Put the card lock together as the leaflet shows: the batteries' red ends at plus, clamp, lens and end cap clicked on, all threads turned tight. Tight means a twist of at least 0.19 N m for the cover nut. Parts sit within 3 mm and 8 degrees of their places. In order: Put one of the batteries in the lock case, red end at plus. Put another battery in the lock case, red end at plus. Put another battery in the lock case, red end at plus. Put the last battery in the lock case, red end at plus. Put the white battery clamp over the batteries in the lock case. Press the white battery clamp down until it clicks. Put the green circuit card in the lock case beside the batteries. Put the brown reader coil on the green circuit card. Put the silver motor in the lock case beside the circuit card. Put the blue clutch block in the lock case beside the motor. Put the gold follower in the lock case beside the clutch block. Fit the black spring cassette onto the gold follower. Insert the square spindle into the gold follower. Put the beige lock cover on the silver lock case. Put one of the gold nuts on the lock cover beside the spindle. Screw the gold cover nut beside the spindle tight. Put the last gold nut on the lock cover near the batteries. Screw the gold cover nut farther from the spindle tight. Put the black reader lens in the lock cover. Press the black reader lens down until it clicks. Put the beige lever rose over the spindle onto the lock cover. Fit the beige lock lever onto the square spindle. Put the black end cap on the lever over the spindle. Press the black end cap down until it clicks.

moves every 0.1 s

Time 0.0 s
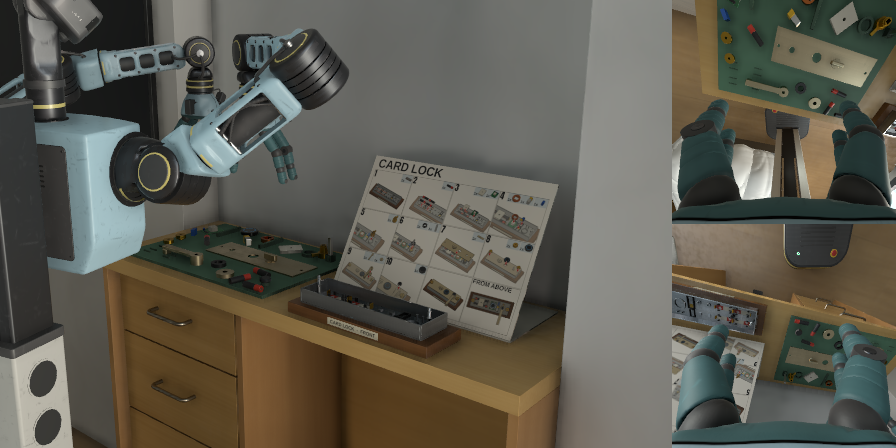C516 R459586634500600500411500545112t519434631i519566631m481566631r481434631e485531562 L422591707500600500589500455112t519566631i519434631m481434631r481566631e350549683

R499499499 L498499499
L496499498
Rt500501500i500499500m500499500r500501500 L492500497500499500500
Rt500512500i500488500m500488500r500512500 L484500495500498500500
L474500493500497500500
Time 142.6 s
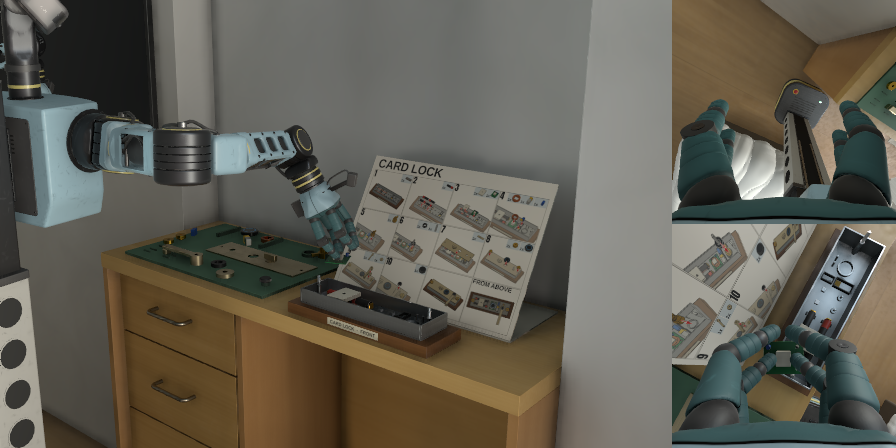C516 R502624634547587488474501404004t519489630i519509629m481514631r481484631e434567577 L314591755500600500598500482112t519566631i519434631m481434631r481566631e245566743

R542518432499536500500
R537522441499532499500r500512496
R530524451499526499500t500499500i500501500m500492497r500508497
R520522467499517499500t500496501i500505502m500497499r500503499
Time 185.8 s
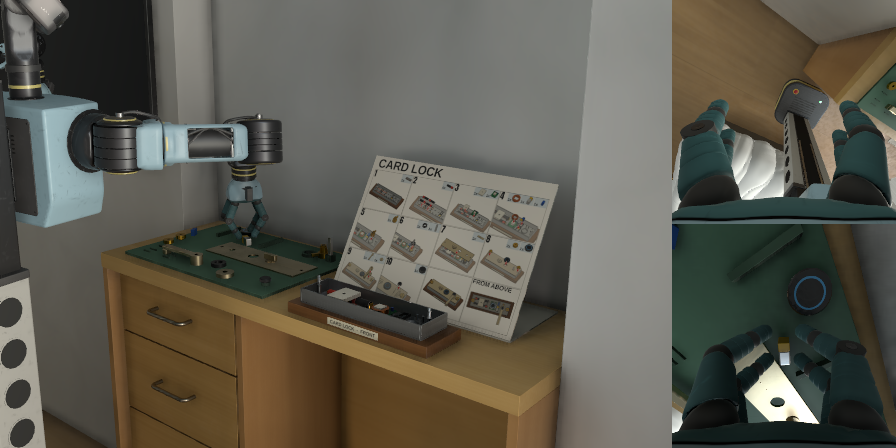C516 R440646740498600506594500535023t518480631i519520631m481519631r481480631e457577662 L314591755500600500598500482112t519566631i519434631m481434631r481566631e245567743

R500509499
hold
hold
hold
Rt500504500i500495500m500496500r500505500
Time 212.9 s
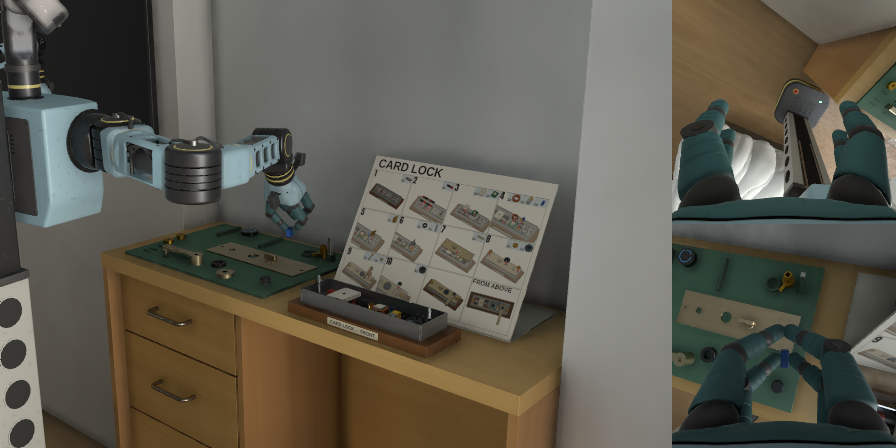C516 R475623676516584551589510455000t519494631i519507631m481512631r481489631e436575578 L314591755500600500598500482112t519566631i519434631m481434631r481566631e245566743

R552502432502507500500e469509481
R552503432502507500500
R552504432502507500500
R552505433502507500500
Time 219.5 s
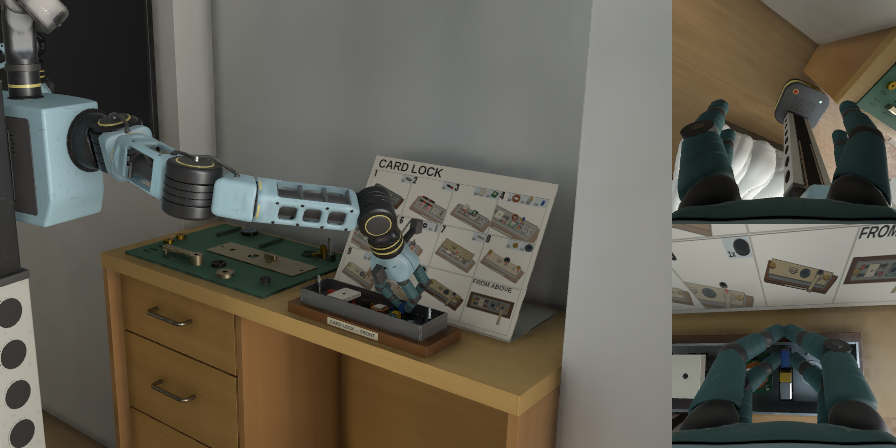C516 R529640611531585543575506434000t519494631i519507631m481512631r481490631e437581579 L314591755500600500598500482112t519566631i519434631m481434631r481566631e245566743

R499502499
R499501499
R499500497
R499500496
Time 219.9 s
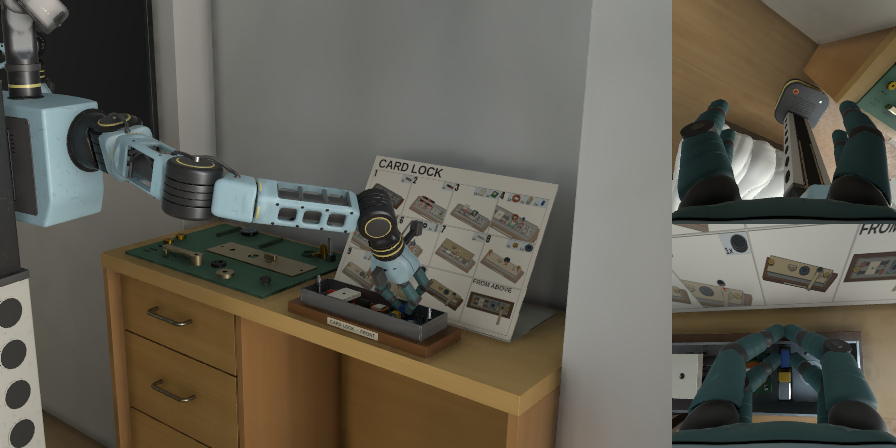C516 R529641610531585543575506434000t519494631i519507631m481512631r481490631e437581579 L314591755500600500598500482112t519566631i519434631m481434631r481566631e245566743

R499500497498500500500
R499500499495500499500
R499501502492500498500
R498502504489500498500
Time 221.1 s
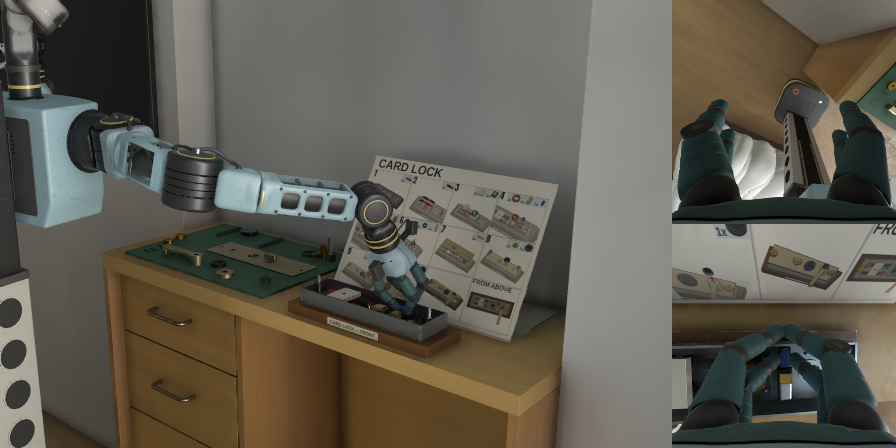C516 R529642612534590526575491434000t519494631i519507631m481512631r481490631e437578579 L314591755500600500598500482112t519566631i519434631m481434631r481566631e245566743

hold
R499495500
R499492499
R499492499504500500500
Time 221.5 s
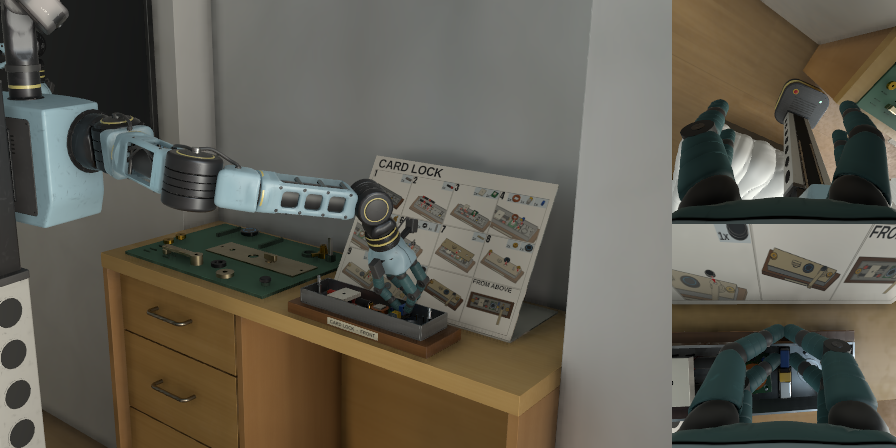C516 R529641612534590526575491434000t519494631i519507631m481512631r481490631e437577579 L314591755500600500598500482112t519566631i519434631m481434631r481566631e245566743

R499494498509500500500
R499496497513500501500
R500497496514500501500
R500497496514500501500
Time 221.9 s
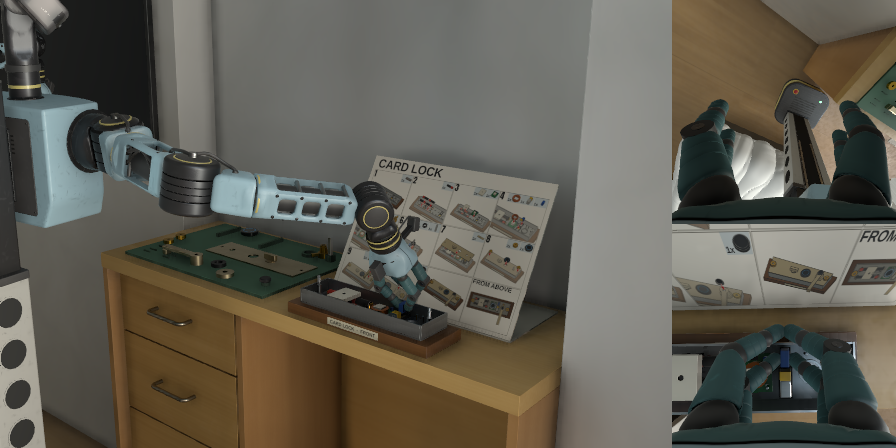C516 R529639611533586538575501434000t519494631i519507631m481512631r481490631e436579578 L314591755500600500598500482112t519566631i519434631m481434631r481566631e245566743

R499498497515501501500
R499498497515501501500
R499498497515500501500
R500497497514500500500
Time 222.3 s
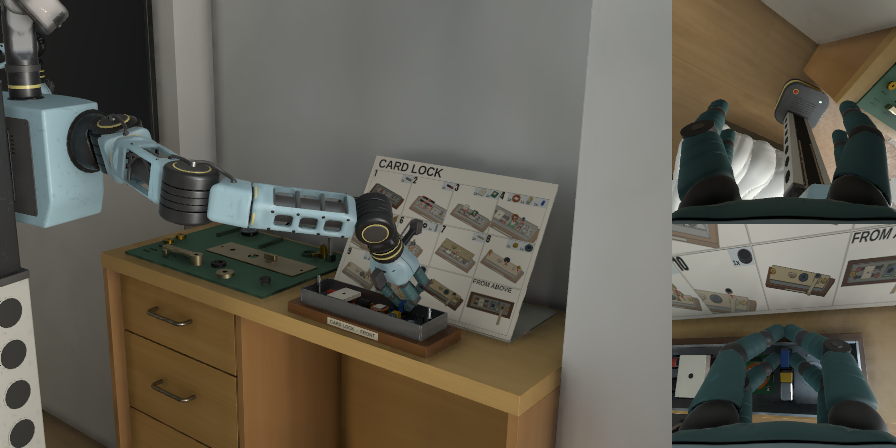C516 R529639610532579552575513435000t519494631i519507631m481512631r481490631e436582578 L314591755500600500598500482112t519566631i519434631m481434631r481566631e245566743

R500497497514500500500
R500497497514501500500
R499498497514500501500
R499498498510500501500
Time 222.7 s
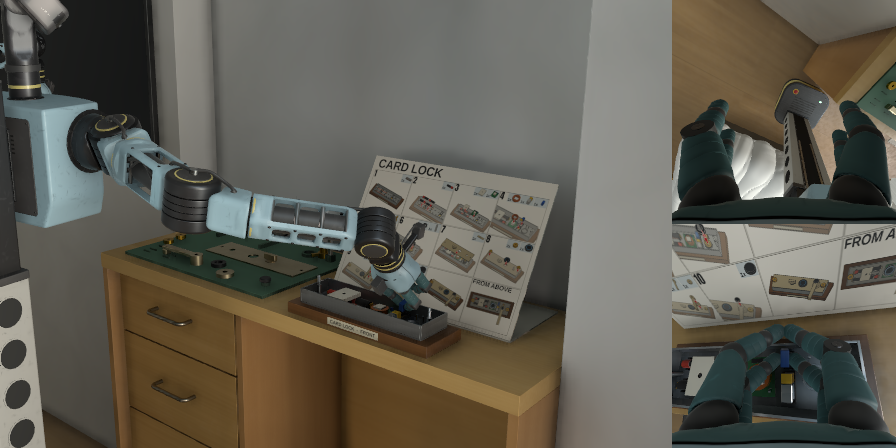C516 R529638610531570564574524437000t519494631i519507631m481512631r481490631e436586579 L314591754500600500598500482112t519566631i519434631m481434631r481566631e245566743

hold
R499499500502500500500
R499499500
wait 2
R499500499500500499500
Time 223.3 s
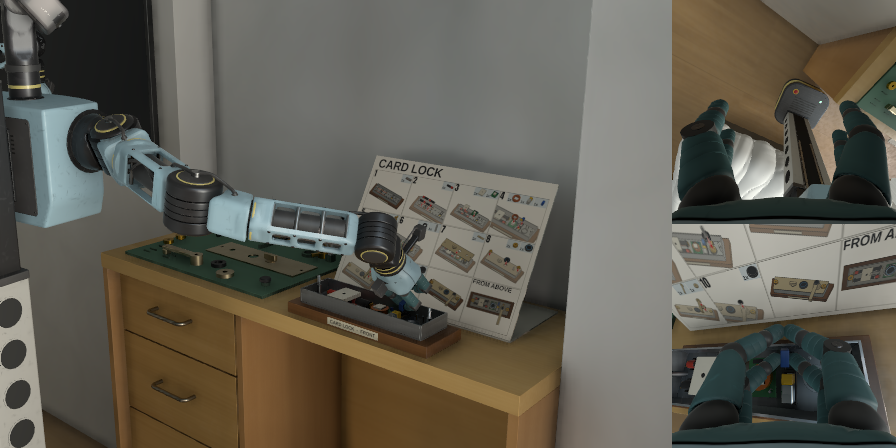C516 R529638610531569566574526438000t519494631i519507631m481512631r481490631e437587580 L314591755500600500598500482112t519566631i519434631m481434631r481566631e245566743

R499501499500500497500
R498503499
R498503499
R498504499
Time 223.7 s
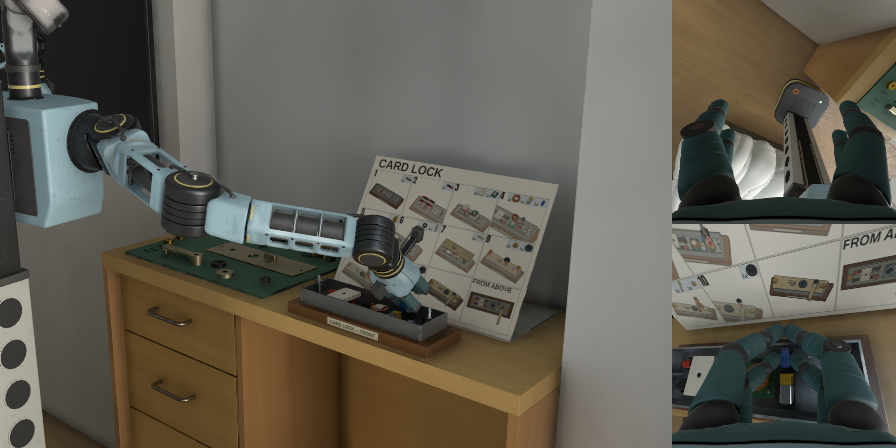C516 R529639610533568566575524438000t519494631i519507631m481512631r481490631e436588580 L314591754500600500598500482112t519566631i519434631m481434631r481566631e245566743

R499503499
R499503500
R499501499
R499500498
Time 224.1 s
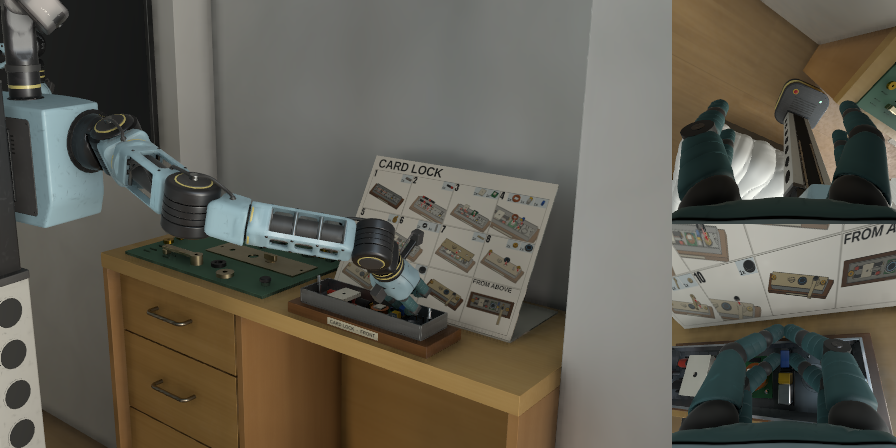C516 R529640609533568566575524438000t519494631i519507631m481512631r481490631e436588580 L314591754500600500598500482112t519566631i519434631m481434631r481566631e245566743

R499500496
R499500497498500499500
R499500499495500498500
R499501502492501498500
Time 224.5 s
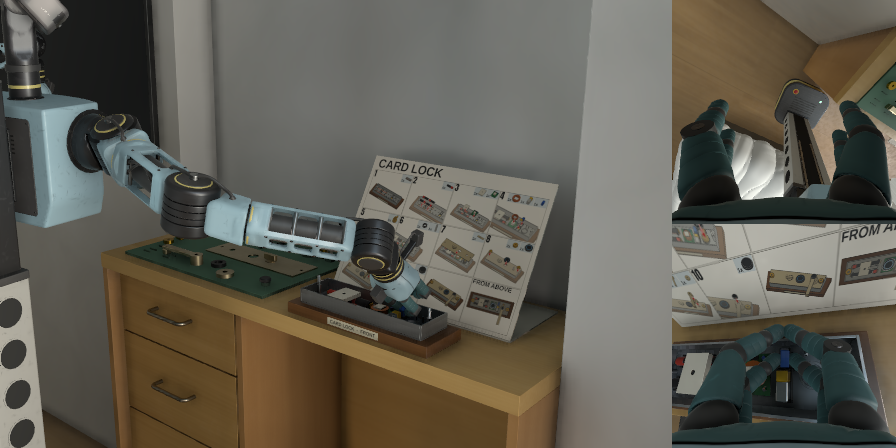C516 R529640608534569565575522438000t519494631i519507631m481512631r481490631e436588580 L314591754500600500598500482112t519566631i519434631m481434631r481566631e245566743

R498501504489500498500e495496495
R498501506487500498500
R498500507487500497500
R498500505491500498500
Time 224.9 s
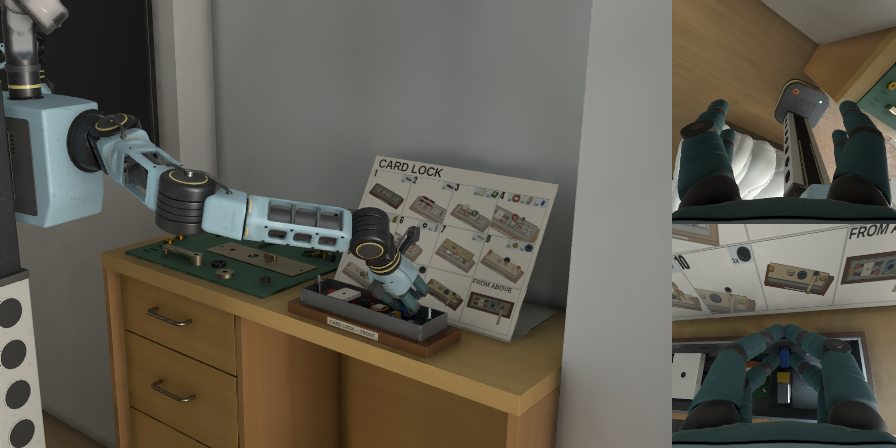C516 R529641610535576555575512435000t519494631i519507631m481512631r481490631e434586578 L314591754500600500598500482112t519566631i519434631m481434631r481566631e245566743

hold
hold
hold
R499496501
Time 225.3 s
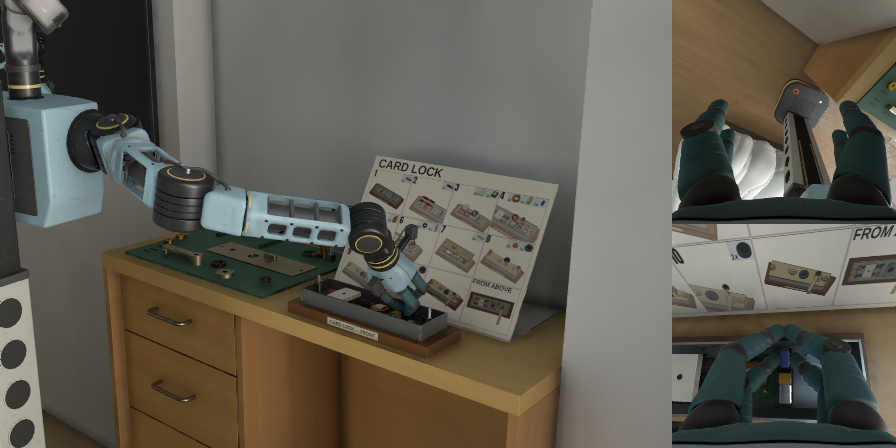C516 R528641610536578552575508435000t519494631i519507631m481512631r481490631e433585577 L314591754500600500598500482112t519566631i519434631m481434631r481566631e245566743

R499493500500500501500
R500492500499499504500
R501494500499499507500
R501496501499498510500
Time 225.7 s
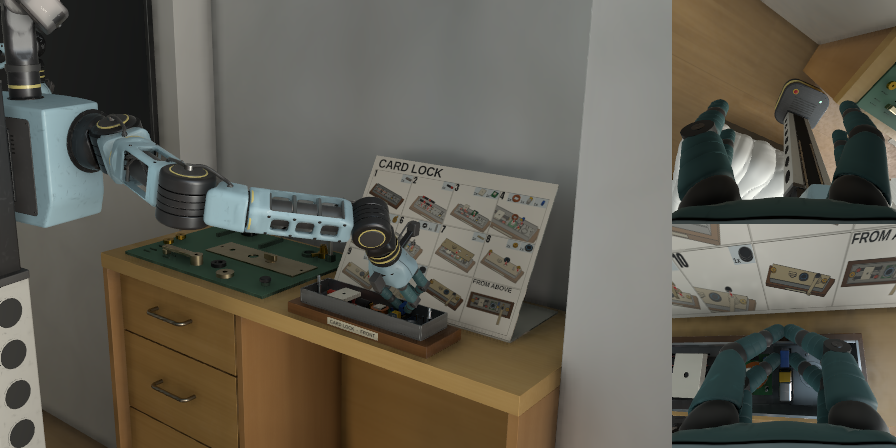C516 R529639610533579551576511435000t519494631i519507631m481512631r481490631e435583578 L314591754500600500598500482112t519566631i519434631m481434631r481566631e245566743

R501498501499498511500
R501498501499497512500
R501498500499497511500
R501497500499498508500
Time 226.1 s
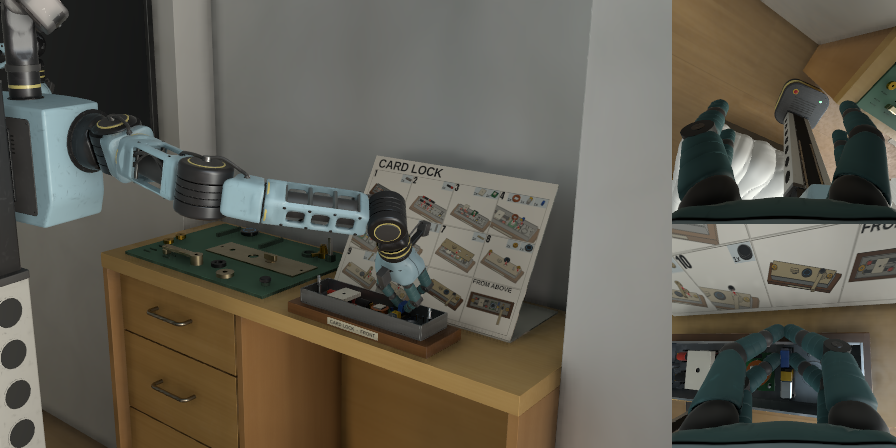C516 R529639610521583552575520437000t519494631i519507631m481512631r481490631e442581583 L314591755500600500598500482112t519566631i519434631m481434631r481566631e245566743

hold
hold
hold
hold
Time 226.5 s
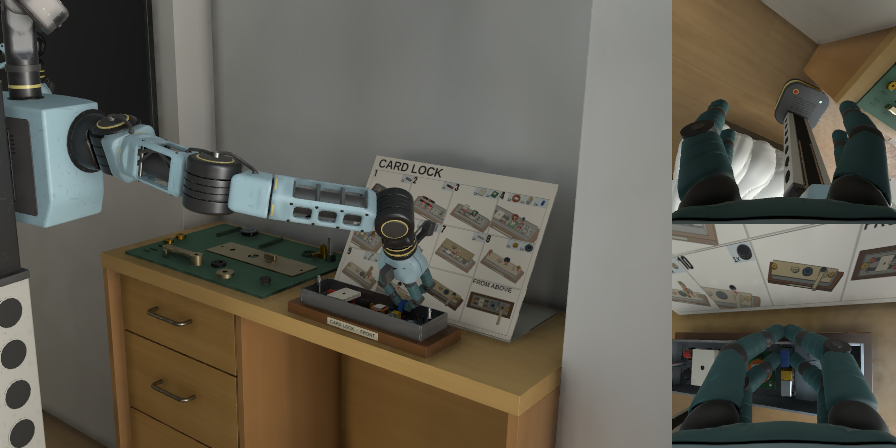C516 R529639610517584551575522438000t519494631i519507631m481512631r481490631e444580585 L314591755500600500598500482112t519566631i519434631m481434631r481566631e245566743

R498500500498502497500
R498501501496504494500
R497501500495504494500
R498501500497503495500
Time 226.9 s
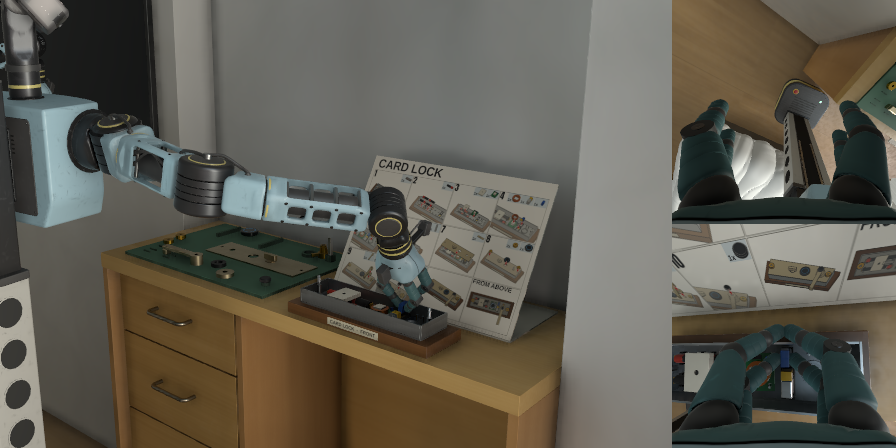C516 R529640611523585547574516434000t519494631i519507631m481512631r481490631e441580583 L314591755500600500598500482112t519566631i519434631m481434631r481566631e245566743

R498501500498502497500
R499503500
hold
R499501499
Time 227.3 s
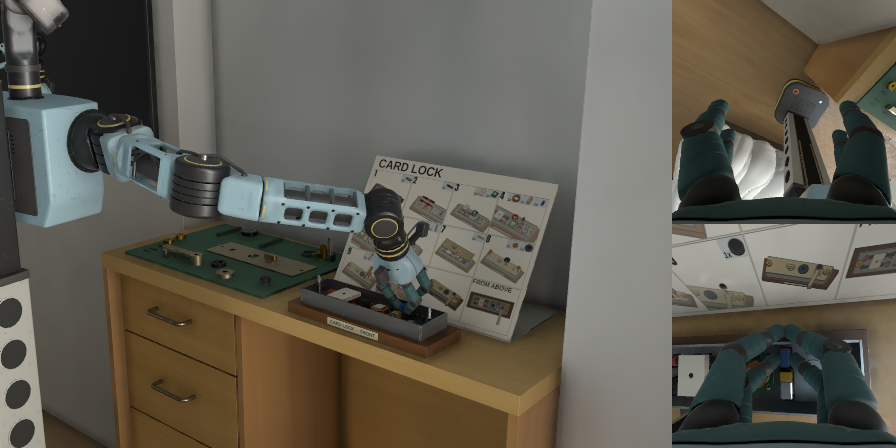C516 R529641610526585546573514433000t519494631i519507631m481512631r481490631e440581581 L314591755500600500598500482112t519566631i519434631m481434631r481566631e245566743

R499500497
R498500496
R498500497498500500500
R499500499496500499500
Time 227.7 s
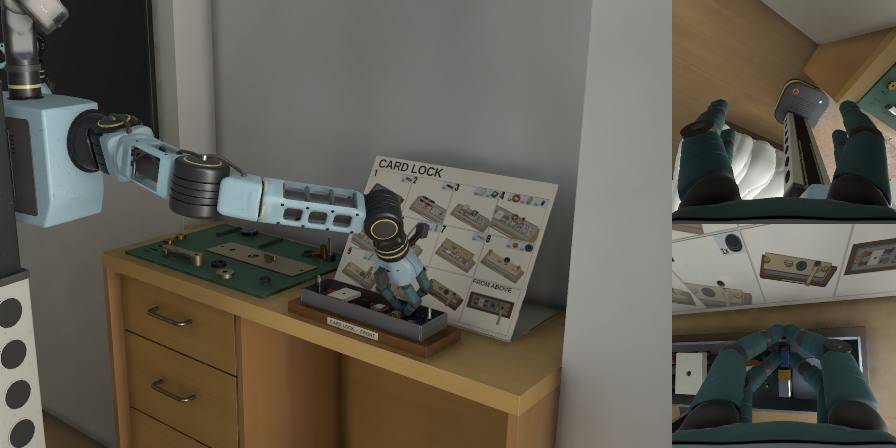C516 R529641610526586545573513433000t519494631i519507631m481512631r481490631e439581581 L314591755500600500598500482112t519566631i519434631m481434631r481566631e245566743

R499501502492500498500
R499502504489500498500
R498502506487500498500
R498502506487500498500
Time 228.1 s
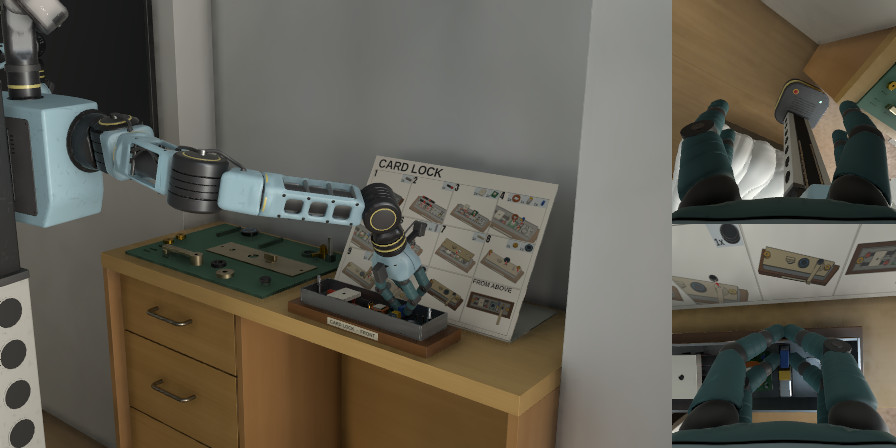C516 R529641611527590534573503432000t519494631i519507631m481512631r481490631e439579581 L314591755500600500598500482112t519566631i519434631m481434631r481566631e245566743

R499502505491500498500
hold
R499500501
hold
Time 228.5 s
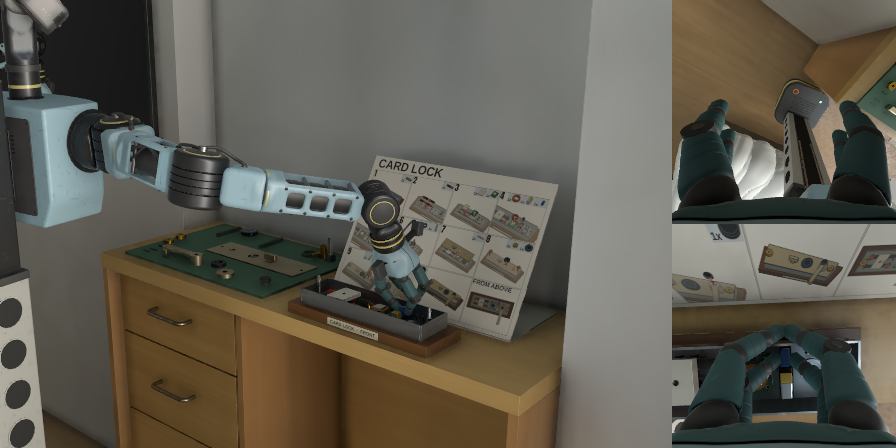C516 R529642611529591529573498432000t519494631i519507631m481512631r481490631e439577581 L314591755500600500598500482112t519566631i519434631m481434631r481566631e245566743

hold
hold
R499499501499500498500
R499498501499500497500
R499498502500501496500
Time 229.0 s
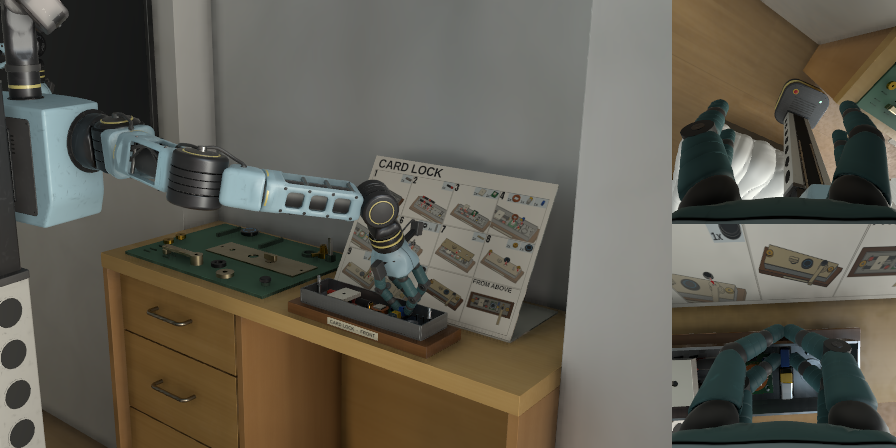C516 R529642611530591528573497432000t519494631i519507631m481512631r481490631e439577580 L314591755500600500598500482112t519566631i519434631m481434631r481566631e245566743

R499498501502501496500
R499499500505500495500
R498499499507500494500
R497499499508500493500
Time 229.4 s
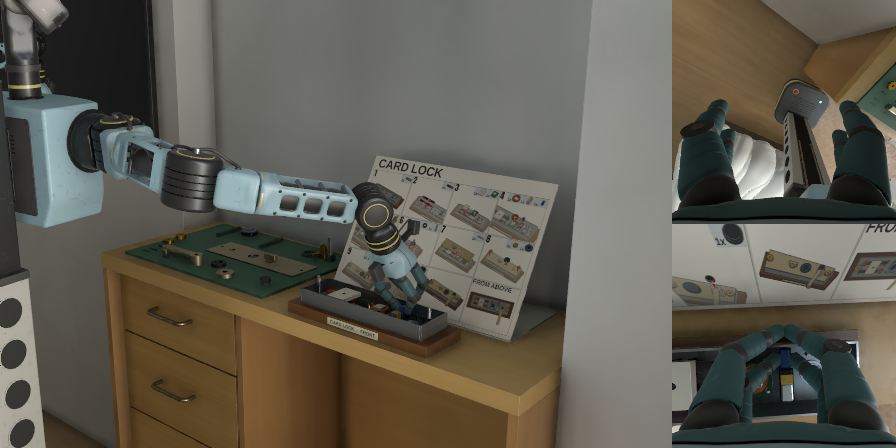C516 R529642612535588531573496432000t519494631i519507631m481512632r481490631e436578578 L314591755500600500598500482112t519566631i519434631m481434631r481566631e245566743

R497500498508500493500e484513491
R497500498508500493500
R497500498507500494500
R497500499505500496500
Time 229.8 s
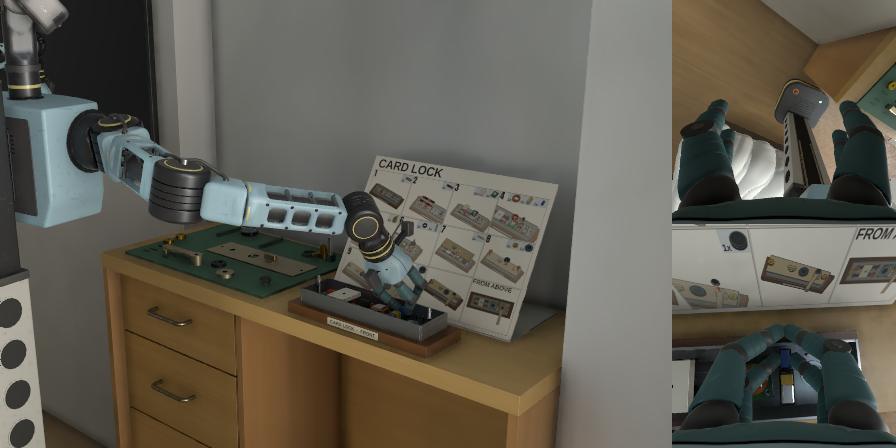C516 R528642611541582539572496431000t519494631i519507631m481512632r481490631e432582576 L314591754500600500598500482112t519566631i519434631m481434631r481566631e245566743

R498500499503500497500
hold
hold
hold
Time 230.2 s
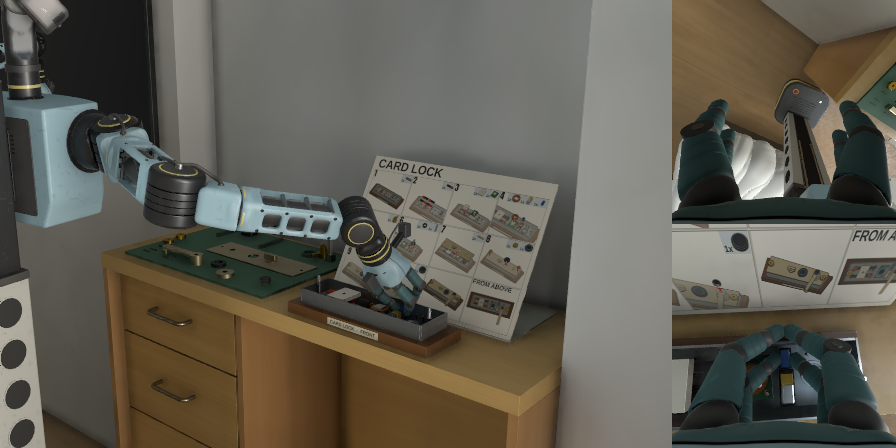C516 R528642611543580541572496431000t519494631i519507631m481512632r481490631e430583575 L314591754500600500598500482112t519566631i519434631m481434631r481566631e245566743

hold
Rt500499499i500500499m500496498r500503498
Rt500494500i500505500m500500499r500498499
Rt500491501i500508501m500503500r500495500
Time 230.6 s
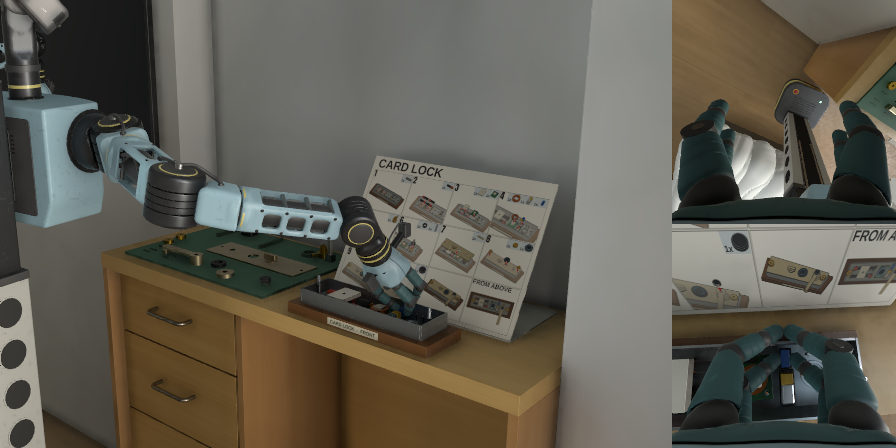C516 R528642611543580541572496431002t519491630i519509630m481513631r481489631e430583575 L314591754500600500598500482112t519566631i519434631m481434631r481566631e245566743

Ri500508501m500503500r500494500
hold
Rr500494501
Rr500493502
Rr500493502
R497496499r500492502
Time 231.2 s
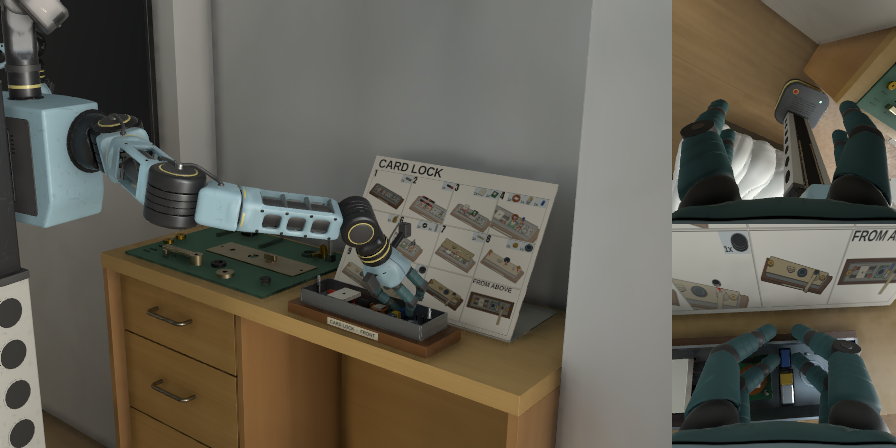C516 R528642611543580541572496431015t519485631i519516631m481516631r481488630e430583575 L314591754500600500598500482112t519566631i519434631m481434631r481566631e245566743

R495492497
R491485493r500492502
R488480491r500493502
R490482491r500497501
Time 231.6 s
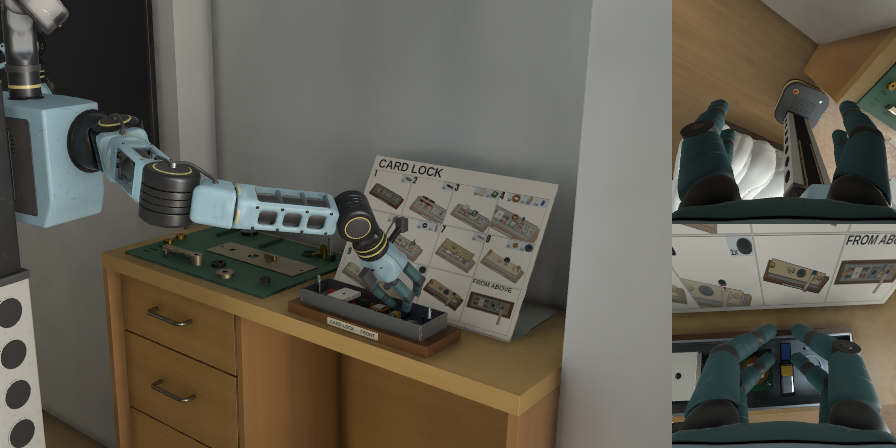C516 R526638609543580541572496431015t519485631i519516631m481516631r481481632e428582573 L314591755500600500598500482112t519566631i519434631m481434631r481566631e245566743

R493488494r500503500
Rr500504499
Rr500504499
hold
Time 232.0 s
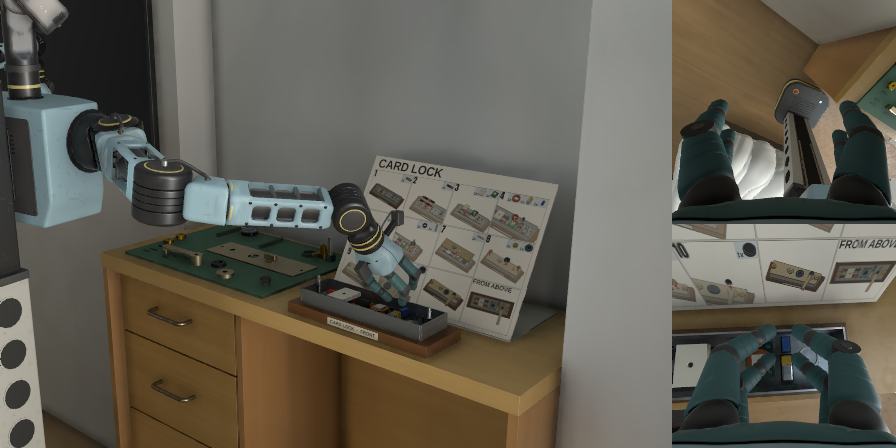C516 R525635608543580541572496431015t519485631i519516631m481516631r481483631e426581572 L314591754500600500598500482112t519566631i519434631m481434631r481566631e245566743

hold
R490489508497500504500t500494500i500505500m500505500r500495500
R480480518493500508500t500492500i500507500m500507500r500493500
R466471531486499514500i500507500
